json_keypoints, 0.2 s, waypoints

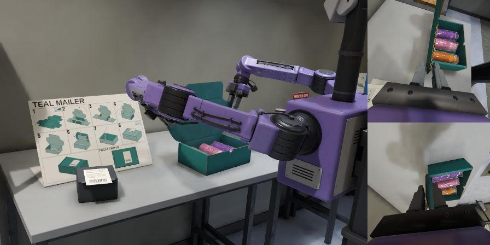R 628 -168 989, 0 37 -93, -100 0 0, 23. L 628 177 975, 0 -71 -71, -100 0 0, 22. Base. Camera -429 1008 1347, 73 -63 -26, -64 -77 5
{"right": {"points": [628.3, -212.7, 1100.5, 649.8, -168.0, 989.2, 607.0, -168.0, 989.1]}, "left": {"points": [628.3, 261.6, 1059.6, 607.3, 176.6, 974.8, 649.2, 176.7, 974.7]}, "base": [0.0, 0.0, 0.000]}

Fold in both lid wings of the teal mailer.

{"right": {"points": [629.1, -208.6, 1091.3, 639.2, -163.8, 980.0, 619.2, -163.9, 979.9]}, "left": {"points": [628.0, 254.0, 1052.6, 618.1, 169.0, 967.9, 638.1, 169.1, 967.8]}}
